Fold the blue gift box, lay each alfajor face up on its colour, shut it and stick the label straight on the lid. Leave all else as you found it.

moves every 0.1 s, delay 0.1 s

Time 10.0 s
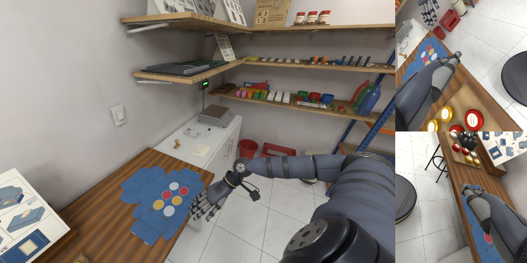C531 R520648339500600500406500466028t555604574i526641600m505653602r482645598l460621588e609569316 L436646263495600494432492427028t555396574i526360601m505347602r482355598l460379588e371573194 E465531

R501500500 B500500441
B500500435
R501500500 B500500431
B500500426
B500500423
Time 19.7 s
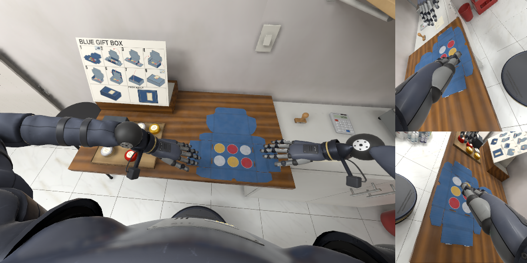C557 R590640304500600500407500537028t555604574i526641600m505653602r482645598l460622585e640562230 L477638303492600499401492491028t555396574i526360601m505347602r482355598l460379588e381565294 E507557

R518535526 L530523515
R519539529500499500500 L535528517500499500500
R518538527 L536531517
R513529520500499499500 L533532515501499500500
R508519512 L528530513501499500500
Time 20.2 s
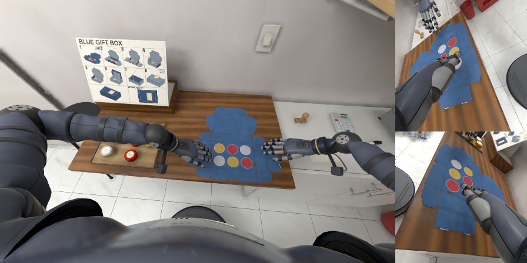C557 R599660318499600500406499535028t555604574i526641600m505653602r482645598l460622585e632583241 L494652311491600498401491489028t555396574i526360601m505347602r482355598l460379588e401579307 E507557

R504509505 L520522509
L512514506
L506507502
hold
hold
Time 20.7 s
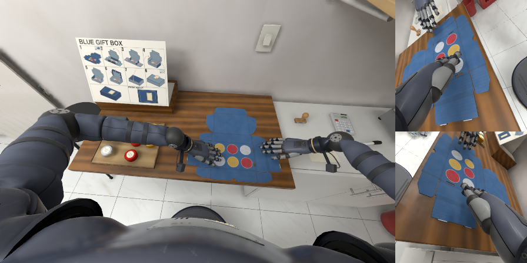C557 R601664320500600500406500535028t555604574i526641600m505653602r482645598l460622585e631585243 L503661315491600499401491489028t555396574i526360601m505347602r482355598l460379588e408584310 E507557

hold
hold
R500508501 L499508501500499500500
R500516502500499500500 L499516501e503505499
R499520502 L499520501
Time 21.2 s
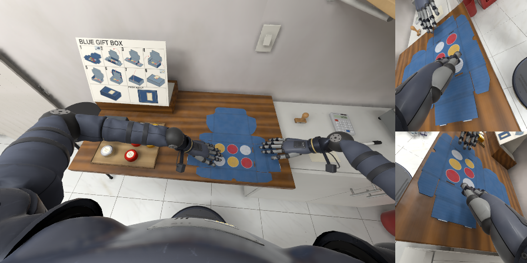C557 R601665320500600500406500535028t555604574i526641600m505653602r482645598l460622585e631586243 L503662315491600499401491488028t555396574i526360601m505347602r482355598l460379588e408585309 E507557

R499519502 L499520501
R500516500 L499516500
R500511499501500500500 L499510500
L500505499
hold
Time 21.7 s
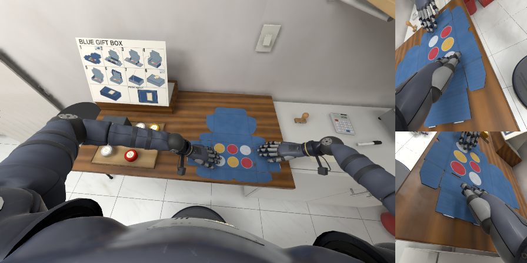C557 R601674321500600500406500534029t555604574i526641600m505654601r482645598l460622585e628591245 L502671316492600499401492488028t555396574i526360601m505346601r482355598l460379588e410588308 E507557

Ri501502497 Lm500501502
Rm501498502 Li501497495
R499501500i501502496 L499502500
R496501497i501503495m500498503 L496502497i501496495m500501500
R491502494i501503495 L491501494i500497496m500501501
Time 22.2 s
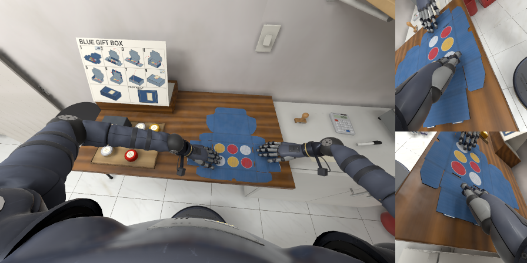C557 R601674321499600501406499534029t555604574i527641600m504654601r482645598l460622585e628592245 L502672316493600499401493487029t555396574i526359600m504345600r482355598l460379588e410588308 E507557

R484502489m501498503 L483501489i500499499
R477501483i500502497 L476501483i500499498m501504505l500501500
R470501478i500501498m502496504e506493490 L470502479
R466502476i500502497 L466502476l499497497
R468502478499499499500m503497504 L468502478i500498497m501505506l499496495
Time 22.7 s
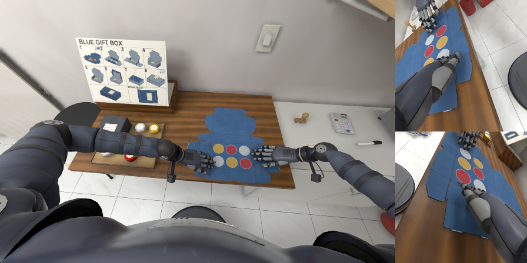C557 R591674314499600501406499534029t555604574i526642599m503655601r482645598l460622585e629590241 L493672309492600499401492487030t555396574i526358599m504344599r482355598l461381590e400588302 E507557

R473503481i500501498m503497504 L473502481
R481503485i501502497 L481503486i501497496m502506506
R488503489i501503496m504496504 L487503491
R494503494m504496504 L493502496i501497495m502506507
Ri501503495 Li501497495
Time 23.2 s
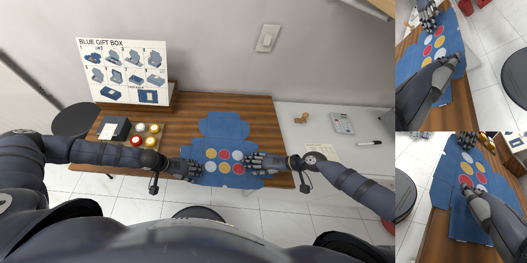C557 R578674306499600501406498534029t555604574i526642599m503654601r482645598l460622585e630588237 L480672300493600499401493487029t555396574i527358599m504345600r482355598l460380588e389585294 E507557

R499502498i501503495m504496505 Li500498495m501507507
Ri501503494 Li500499499m501507508
R499502498i500503496m504495505 L497502499i500500499m501507508
R495502496i500502497m504495505 L493503497m501507508
R490502494 L489503494m501508508
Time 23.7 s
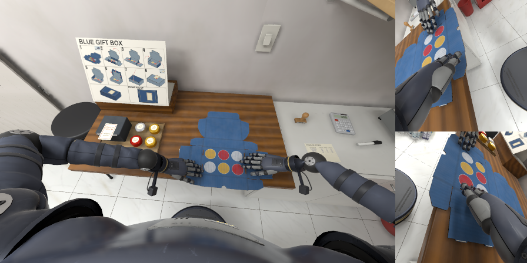C557 R578674306498600501406498534030t555604574i527643598m504654601r482645598l460622585e630588237 L480672300493600499401493487031t555396574i527356596m504345600r482355598l460380588e389585293 E507557

R486502492i500502498m503495505 L485502491500499502500i500501500
R484503491499498498500i500502498 L483503491i500498497m501508508
R485503491m502495506 L484503492
R488502493i500502497 L486503493m501508508
R493502496 L491503496i501496495
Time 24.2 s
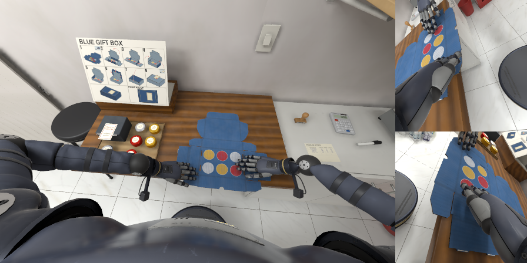C557 R571674303498600502406498534030t555604574i527644597m505653601r482645598l460622585e630589237 L474672296494600500401494486028t555396574i526359600m504347602r482355598l460380588e384582288 E507557

R497503498i500500499 L496503499499500503500i501497496
Ri500498502 Lm502508509
Li500497496
R499503498m502496505 L497503499i500497496
R496503498 L495503497m501508508
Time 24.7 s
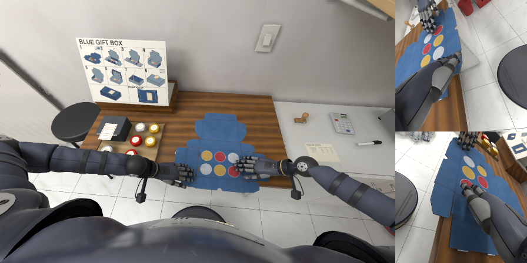C557 R569674302498600502406498533030t555604574i527643597m505653602r482645598l460622585e630589236 L472671295494600500401494486028t555396574i527358600m504347602r482355598l460379588e382582287 E507557

R493503497498498498500m501496504 L492503495499499503500
R492503497m501494506 L491503494
R493502497499498497500 L491503494499499503500
R495502497m502495505
L496504499m502508508
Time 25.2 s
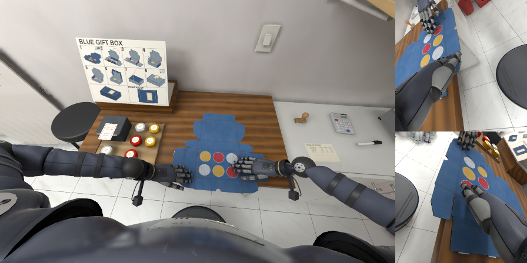C557 R566674301498600502405498532030t555604574i527643597m504653602r482645598l460622585e629590237 L469671293493600499401493485029t555396574i527358599m504347602r482355598l460379588e380581284 E507557

R500503499
hold
L499502500m502508509
R505501501499500499500 L508499503
R511499504499501500500 L520495507e515507518
R521497509500502501500m502496505 L534490511
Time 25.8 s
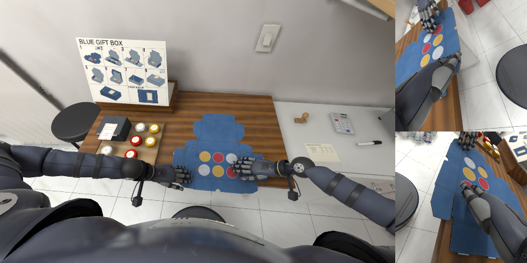C557 R567674301498600502405497532029t555604574i527643597m505653602r482645598l460622585e630590237 L470671293493600499401493485028t555396574i527358599m505348604r482355598l460379588e381581285 E507557

R529495514501503502500 L544486511500499503500m500506506
R533493517501503504500m500499501 L548487498503497503500m499500500
R533493518502504505500m498503497 L547491480505495504500m499496495
R529496521503504506500m498504496 L545494467507493505500m499495494
R524501526503504507500m498503496 L544496462508492504500m499494493e551549495
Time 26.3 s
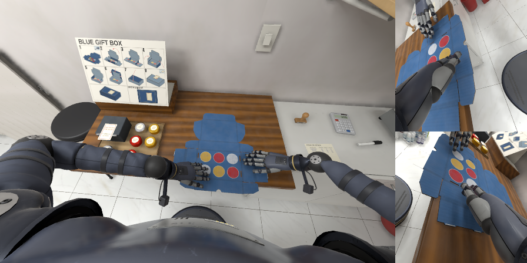C557 R581671308492600504408491537028t555604574i527643597m506650606r482645598l460622585e631587235 L491666292488599502403489480025t555396575i527358599m505353609r482355598l460379588e395594293 E507557

R521507532503504508500 L540500465508493504500m499495495e550543491
R519511536503504508500 L532504473507495503500e544534488
R514512538503503507500 L518508484504497502500m500499499
R507512538503503506500 L505510494
R499511538503502504500 L499512499
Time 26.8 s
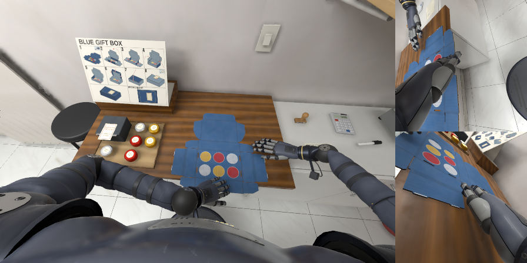C557 R591674326477597510413475542029t555604574i527643597m504653602r482645598l460622585e623598244 L509666277481598512406486468029t555396575i527358599m504346602r482355598l460379588e418614289 E507557

R494511535502501502500 L498514500
R494509527501500501500 L499515500
R496506518501500501500 L500514500
R493504511501499500500e492500514 L500510500
R487502508500497500500e494499512 Lm501502503
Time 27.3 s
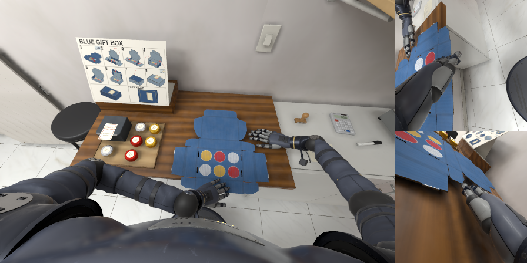C557 R590679343472595514415468543029t555604574i527643597m504653602r482645598l460622585e611605262 L510673277483598513406487468029t555396575i527358599m504345600r482355597l460379588e418615286 E507557

R477502510501494501500 Lm501502503
R468503513501491502500 Lm501502503
R461503515501489502500 Lm501502502
R460502516500488502500 Lm501501501r501501501
R461502515500488501500 Lm500501501
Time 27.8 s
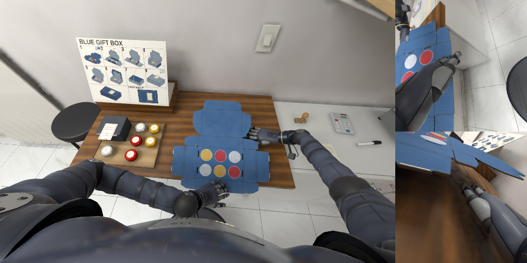C557 R576681348468594512411466531029t555604574i527643597m504653602r482645598l460622585e603606271 L510673277483598513406488468029t555396575i527358599m505345600r482355597l460379588e418615286 E507557

R464501513500489501500 Lm500503504r500501501l500501500
R472501509500492501500 Lm500504504
R481500506500495500500 Lm500503503l500497497
R492500503 Lm499503503
R498500501500499500500 Lm499505505
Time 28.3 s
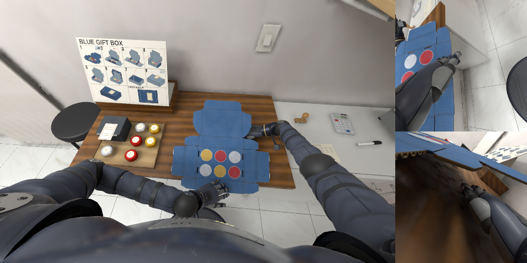C557 R558681354465593506408464515029t555604574i527643597m504653602r482645598l460622585e587604287 L510673277483598513406488468029t555396575i527358599m505345600r483355597l461380588e418615286 E507557

Ll500500499
Lm500505505r500501501
Lm500505505
Lm500505506l499497496
hold
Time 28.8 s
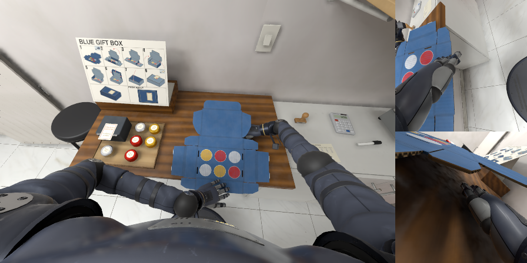C557 R558681354465593506408464514029t555604574i527643597m504653602r482645598l460622585e587603287 L510673277483598513406488468029t555396575i527358599m505346601r482355598l461380589e418615286 E507557

R500501500 Ll499497496
hold
hold
Lm499505505
hold
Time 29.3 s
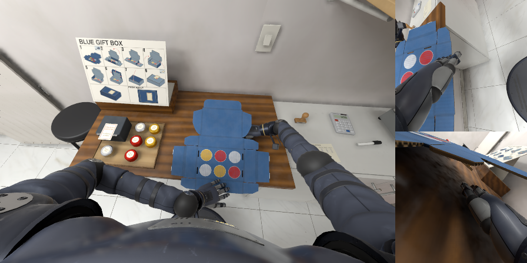C557 R558681354465593506408464514029t555604574i527643597m504653602r482645598l460622585e586603287 L510673277483598513406488468029t555396575i527358599m505346601r482356598l461380588e418615286 E507557

L498497501m499505506
L498486501
L498480501499499501500r500499500
L498480501m499501502e500495508
L494485506498498497500m500497496
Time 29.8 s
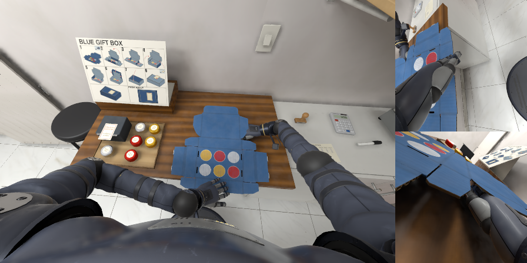C557 R558681354465593506408464514029t555604574i527643597m504653602r482645598l460622585e586603287 L509668277482598512406487468027t555396575i527358599m504351607r482355598l461380588e418614287 E507557

L487492514496497491500m501496495r500499499
L479501522494495485500m501500499r500499498
L474508526492494482500m500497496
L473512527492494481500
L476513525493495482500r500499498
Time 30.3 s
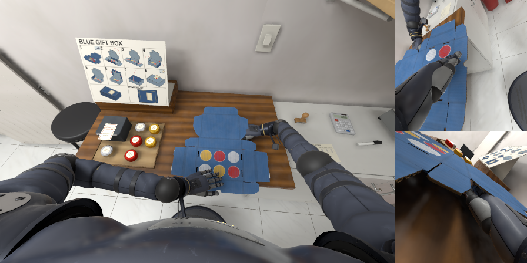C557 R558681354465593506408464514029t555604574i527643597m504653602r482645598l460622585e587603287 L501667286504600501408504461027t555396575i527358599m504351607r483356599l461380588e395601284 E507557

L482515518495496486500
L491518510497497492500
L497521504
L500522501r500498497
L499522500m500497496r499498498
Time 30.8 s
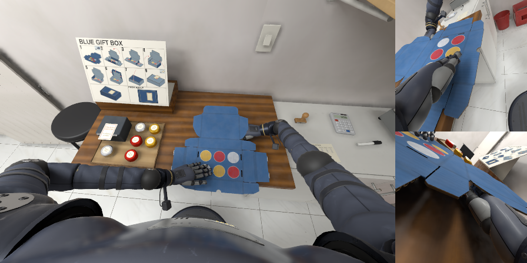C557 R558681354465593506408464514029t555604574i527643597m504653602r482645598l460622585e586603287 L495674293522597496412518456028t555396575i527358599m505349605r483356600l461380588e390599279 E507557

L499520499r498499498
L499517499m499503503l499498497
Li500500499m499504503
L500511499i500499498m499504503l499499498
Lm499504503r498502501l499499498
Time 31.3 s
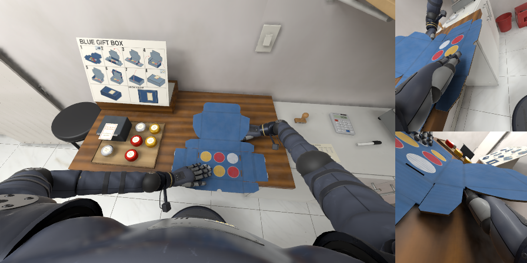C557 R558682354464593506408464514029t555604574i527643597m504653602r482645598l460622585e586603288 L495679294526597499413523456030t555396575i527357598m505344599r483353595l461378586e391603275 E507557

Li500499497m498505503r497502501l499499497
R500498502 Lr497502501
R500494502500499500500 Li500501500m498503501r497502501l500502500
R500490502500496500500 Li500501500m499506505r497503501l500501499
R497486501500493500500t501500500 Li500501500m499504505r497502501
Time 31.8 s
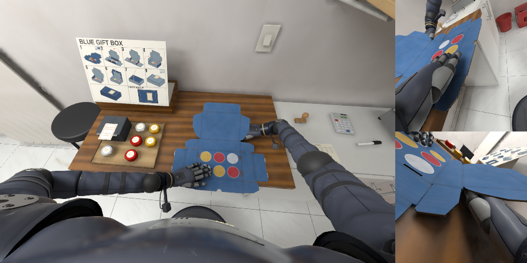C557 R558680354464593506408464514029t555604574i527643597m504653602r482645598l460622585e587603287 L495680294526597499413523456031t555396575i527356595m505344596r483351593l460377583e391603275 E507557

R493485499500490501500 Lm498505506r497502501
R489490493500489502500t500501499 Lm498506508r497504503l500501502
R483496489500489503500t501501498 Lm498507509r497505505
R479501484499490503500t503500497 L498508500m498507510r497506506l499502504
R476502483499493503500t503501497 Li500501502m497508510r497506508
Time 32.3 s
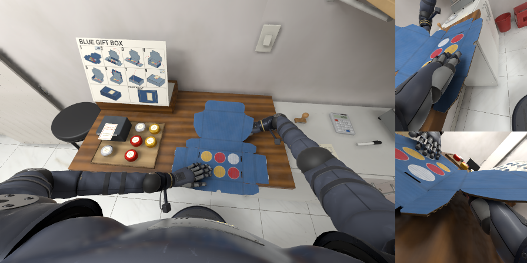C557 R552675351461592499408461496029t552605576i527643597m504653602r482645598l460622585e585602289 L495680293525597499413523457031t555396575i527356595m505343595r483351589l460375581e391603275 E507557

R474503482499496503500t506500497e509512483 Lm497508511r497506508l499503504
R475502483500498501500 Lm497510512r497506508
R480502482501498499500t507499498 Li500501502r497506508l500502503
R488501481501497496500t509497499 Li500502503m496508509r498507508l500502503
R499497483502494491500t506498500 Li500501502m496508509l500503503
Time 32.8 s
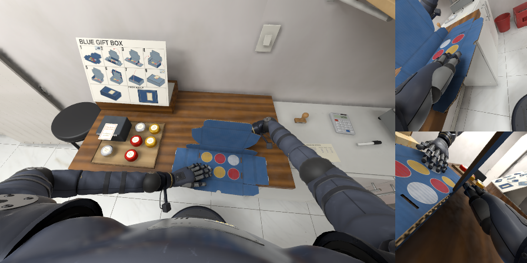C557 R541675343459591496409459491027t552606573i527643597m504653602r482645598l460622585e589607283 L496680294525597499412522457031t555396575i527357596m505344598r481352593l459377584e391603276 E507557

R506492485503491486500t506498500 Li499502503m496508509r498507508l500502503
R510489488504488483500 Li499501502m496508509r498507508l500502503
R509490492505487482500t507497500 Lm496509510r498507509
R506495495505489484500t509496500 Li500500501l501502503
R503501495504492488500t509496501 Lm496510511r499507509l501503503
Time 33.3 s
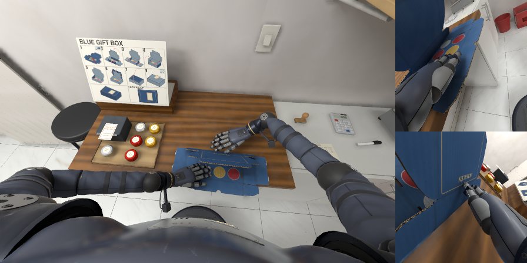C557 R544670337487599497405486471028t554605573i526643597m504653602r482645598l460622585e600602280 L496680294526597499413523457030t555396575i527357598m505344599r481353594l460377586e391603276 E507557

R501505496503495491500 Li500499500r499509510l501502502
R500508496502497494500t505497501 Li499500500m495511512r499510511l501503503
R500510495501498495500t502498502 Li500499498r499509510l500501501
R500510495501498496500t501499502 Lm495511512r499509510
Rm500499501 Li500499498
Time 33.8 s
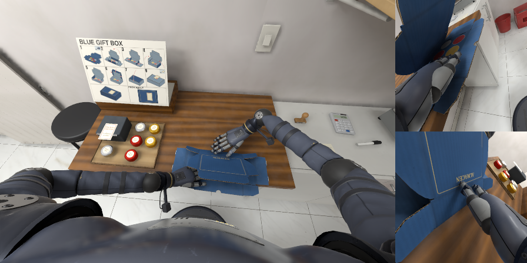C557 R545671336497600499406497467032t560603573i522647592m504653601r482645598l460622585e600601281 L496679294526597499413523457030t555396575i526357598m505345601r482354596l460378587e391603275 E507557

R499509496t499499502i506496505m501499501 Lm495512512r500508509l501500500
Ri509495506m501499502
Rt500499502i510495506 Lm495512511l500500499
Rt501498502i508495507 Lr500509509
Rt500499502i508494507m501500501 Li501498497l499499499
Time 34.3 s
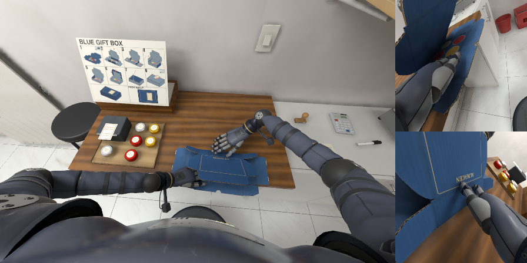C557 R545671336496600498406496467032t559603574i522647593m504653602r482645598l460622585e600601281 L496679294526596499413524457029t555396575i526358599m505346601r482354596l461378586e391603275 E507557

Rt499499502i509493508m501500500 Li501498496r500508508
R499506498i509492509 Li501498496r500510510
R500503500502498498500t498500502i510492509m501500500 Li500498495m495512512r500511510
R501499504501498499500t497501500i510492509m501501498 Li500497495
R503495507500500500500t497502499i511492508m500503496 Lr500511511
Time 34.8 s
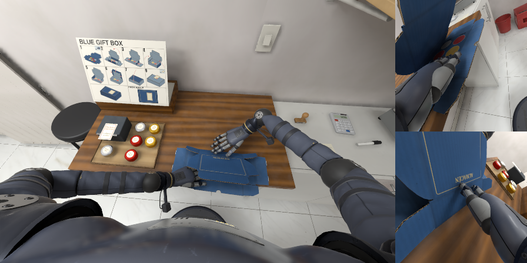C557 R544670336495600499406495467031t558602576i524645595m505651605r482645598l460622585e600601281 L496679294526596499413524457030t555396575i527357597m505346601r482354596l460377585e391603275 E507557

R504493512500502501500i510493506 Li500500501m494513512
R504494517500504502500i506494505 Lm494513513r501511511
R504497521500506501500i505496503
R508499521500508500500i502498502e497494508 Li500501501r501511511
R517499521501510499500i500500499 Lr501512512
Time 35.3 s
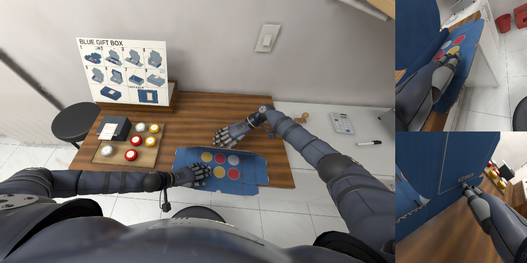C557 R547667344492600497404491475025t555604575i536636604m505652605r482645598l460622585e598599285 L496679294526596499413524457030t555396575i527356596m504346601r482355597l460377585e391603275 E507557

R528499518501511498500i494506494
R542498512501511496500i493507493 Lm494513513
R554496506501509493500i493505496
R560494500501505491500i496503498 Lm494513512
R562492495501503490500e527484487 Lm494512511
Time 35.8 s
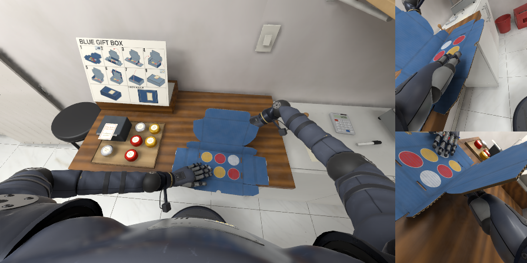C557 R565665350498600500400498492028t555604575i529642598m505652604r482645598l460622585e604596283 L496679294526596499413524457030t555396575i527357597m504346602r482355597l460377585e391603275 E507557

R561491489501502489500e530482483
R557490482500502488500 L496509499m494513512r502511511
R549487471499504488500 L497505499495498506500
R538483459498506487500 L498499498
R520478448495508486500 L499491493497498506500
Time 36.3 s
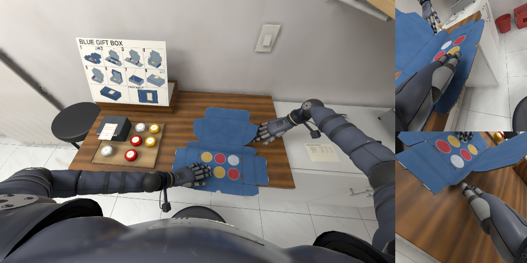C557 R599659339520598500402520499029t555604575i527644597m505652604r482645598l460622585e624585266 L496678294526597499413523457028t555396575i527357597m504348604r482357599l460377585e390602276 E507557

R500476442493509486500 L500485485499498506500m495509508e498497502
R480477444492509486500 L502486471503498506500m498508507r501504504e498505488
R465481451491508485500 L506490460506497504500m502500499r500496496e501515472
R451486466493505485500 L515497454508497501500m505492493r499491491
R440491480495502484500i500500499 L524505454508497498500m505490491
